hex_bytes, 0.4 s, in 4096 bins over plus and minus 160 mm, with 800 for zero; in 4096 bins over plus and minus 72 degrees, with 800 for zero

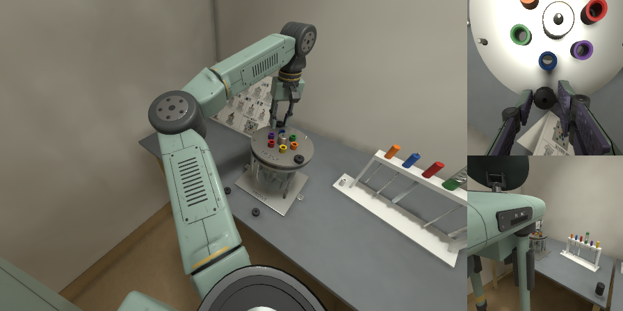R 161 345 519, 1 100 0, -100 1 -7, 33. Base. Head 22 45. Camera 1351, 0 70 71, 100 0 0

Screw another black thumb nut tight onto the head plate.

8008008008017FF2B1B8E800800800800800
